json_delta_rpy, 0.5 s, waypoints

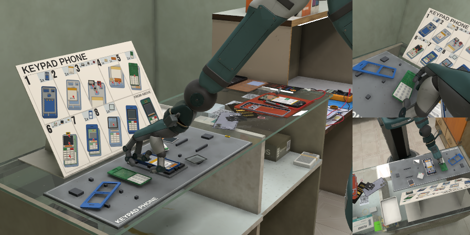R 617 143 32, 6 30 -95, 98 -18 1, 32, tips 16 15 108, 16 79 109, 6 44 74. Camera 74 1033 534, 43 -84 -33, -89 -45 -1

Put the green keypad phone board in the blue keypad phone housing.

{"arm": {"position": {"x": 2.0, "y": 8.7, "z": -6.0}, "rotation": {"roll": 0.5, "pitch": 0.2, "yaw": 0.0}, "thumb": {"thumb_x": 0.0, "thumb_y": 0.2, "thumb_z": 0.0}, "index": {"index_x": -0.3, "index_y": -0.1, "index_z": 0.0}, "middle": {"middle_x": -0.1, "middle_y": 0.1, "middle_z": -0.6}}}
